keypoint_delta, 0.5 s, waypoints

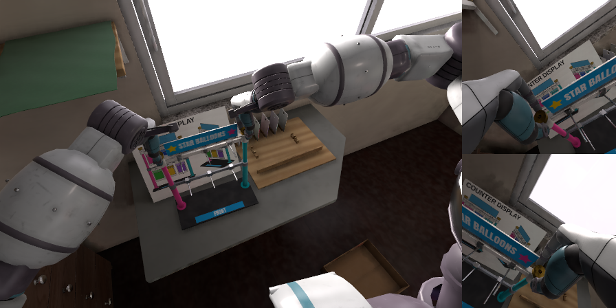R 16 526 537, 1 100 0, -37 0 93, 13, tips 20 33 153, 23 80 155, 9 54 89. L -250 525 443, 1 100 -1, 33 -1 -94, 14, tips 23 -33 154, 23 -80 155, 9 -54 88. Base. Camera 865, -4 77 64, 100 5 0

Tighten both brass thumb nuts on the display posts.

R500499502513501518485501479t502503500i500498500m499500504 L503498498513501521482501482t498497500i500502500m499500505 B500500500
